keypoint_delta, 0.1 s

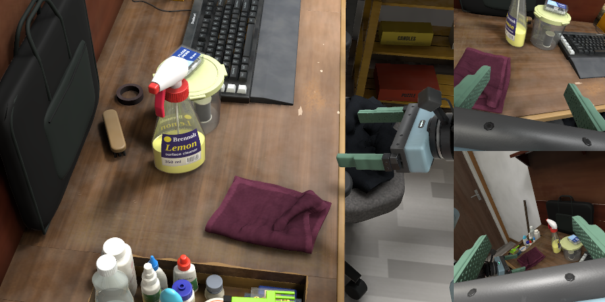R 368 346 1056, -78 7 -62, -62 2 78, 110. L 204 720 734, -84 39 38, 42 2 91, 100. Camera 852, 0 71 70, 100 0 0

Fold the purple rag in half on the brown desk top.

R500500500 L515501518500491505496492507
